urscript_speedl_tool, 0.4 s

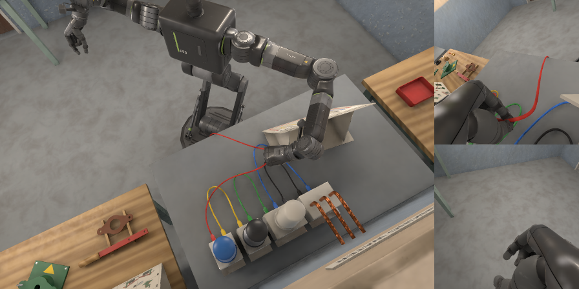R -657 879 875, 16 82 -55, -95 27 14, 16, tips 15 25 124, 15 69 126, 7 44 74, -10 40 66, -22 39 60. L 160 1045 411, 0 99 10, 100 1 -8, 0, tips 12 -44 124, 17 -50 125, 6 -45 63, -10 -43 56, -22 -41 51. Base. Camera 2089, -6 91 41, 100 6 0

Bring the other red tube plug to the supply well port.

speedl(in_tool([0.000, -0.001, 0.000, 0.00, 0.00, 0.00]), a=5) # right
rq_move(211) # right
set_thumb([0.000, 0.000, 0.000]) # right
set_index([0.000, 0.000, 0.000]) # right
set_middle([0.000, 0.000, 0.000]) # right
set_ring([0.000, 0.000, 0.000]) # right
set_little([0.000, 0.000, 0.000]) # right
speedl(in_tool([-0.020, 0.146, 0.128, 0.00, -0.12, 0.17]), a=5) # left
rq_move(255) # left
set_thumb([0.000, 0.000, 0.000]) # left
set_index([0.000, 0.000, 0.000]) # left
set_middle([0.000, 0.000, 0.000]) # left
set_ring([0.000, 0.000, 0.000]) # left
set_little([0.000, 0.000, 0.000]) # left
set_base([0.000, 0.000, 0.000])
